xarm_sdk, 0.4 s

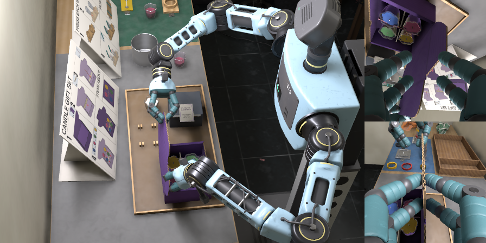R 485 -25 265, 5 94 -34, 99 -2 10, 0, tips 18 -9 128, 19 6 127, -19 6 127, -19 -9 128. L 456 172 239, 21 -52 -83, 89 46 -6, 31, tips 18 24 131, 19 -24 131, -19 -24 131, -19 24 131. Base. Camera 588 1081 1663, -9 -61 -79, -99 11 2
right.set_servo_cartesian([484.7, -25.0, 265.4, 163.1, -69.1, 105.0])
right.set_gripper_position(0)
right.move_thumb(18.4, -9.3, 127.9)
right.move_index(18.6, 6.0, 127.1)
right.move_middle(-18.6, 6.5, 127.2)
right.move_ring(-18.6, -8.6, 128.1)
left.set_servo_cartesian([456.2, 171.6, 238.6, -175.8, 33.7, 119.6])
left.set_gripper_position(239)
left.move_thumb(18.3, 23.6, 131.1)
left.move_index(18.6, -24.0, 131.1)
left.move_middle(-18.6, -23.9, 130.9)
left.move_ring(-18.6, 23.5, 130.7)
base.move(0.0, 0.0, 0.0)

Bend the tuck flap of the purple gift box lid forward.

right.set_servo_cartesian([467.2, -25.5, 261.3, 124.6, -57.4, 140.2])
right.move_thumb(18.4, -6.1, 126.7)
right.move_index(18.6, 0.3, 124.5)
right.move_middle(-18.6, 0.2, 125.1)
right.move_ring(-18.6, 0.1, 124.3)
left.set_servo_cartesian([492.4, 186.2, 218.8, -181.3, 40.2, 100.8])
left.set_gripper_position(242)
left.move_thumb(18.3, 23.3, 130.7)
left.move_index(18.6, -24.3, 130.5)
left.move_middle(-18.6, -24.2, 131.0)
left.move_ring(-18.6, 23.9, 130.7)
base.move(-0.1, 0.1, 0.0)
